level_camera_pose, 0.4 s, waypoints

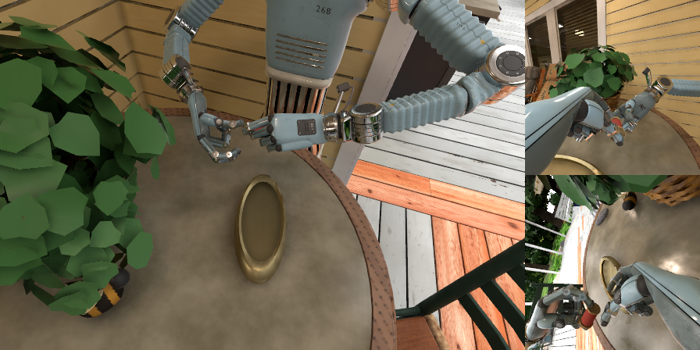R -31 499 560, 99 -4 -13, -7 61 -79, 56, tips 16 52 128, 25 124 127, 6 124 127, -10 63 72, -21 60 63. L 29 469 550, -38 74 55, 92 22 33, 16, tips 17 -61 128, 16 -117 127, 7 -69 80, -10 -65 58, -22 -62 51. Camera 1372, 5 75 66, 100 -7 0
R492625390599496487493561421056t500500500i500500500m500500500r500500500l500500500 L507617387462574555592522533016t500500500i500500500m500500500r500500500l500500500

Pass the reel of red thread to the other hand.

R503619389598492482490561422046t500506499i500495500m500495500l501501499 L507617388462574555592522533001t499491499i501515498m501501496l501500500
